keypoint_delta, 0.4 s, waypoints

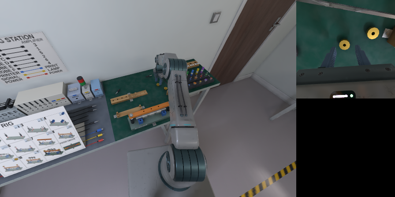R 91 723 761, 0 100 -1, 58 0 -81, 46. Base. Head -9 52. Camera 772, 0 78 62, 100 0 0

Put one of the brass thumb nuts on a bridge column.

R500507503499499502499500502 B500500500 E501500
